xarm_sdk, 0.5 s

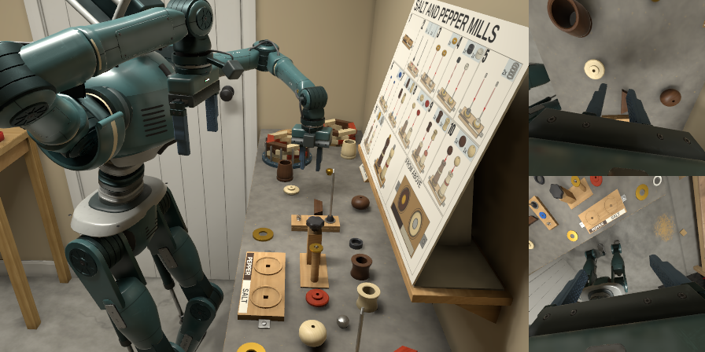R 300 -184 366, 0 0 -100, 0 -100 0, 110. L 417 290 105, 0 0 -100, 100 0 0, 36. Base. Camera 646 -853 662, -28 85 -45, 95 31 0
right.set_servo_cartesian([300.5, -184.4, 366.4, 180.0, 0.0, 0.0])
right.set_gripper_position(850)
left.set_servo_cartesian([417.5, 290.2, 104.5, 180.0, -0.1, 90.2])
left.set_gripper_position(276)
base.move(0.0, 0.0, 0.0)

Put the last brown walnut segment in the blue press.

right.set_servo_cartesian([300.4, -184.4, 366.4, 180.0, 0.0, 0.0])
left.set_servo_cartesian([465.2, 213.7, 83.9, 179.5, 0.3, 102.1])
base.move(0.1, -0.2, 0.0)
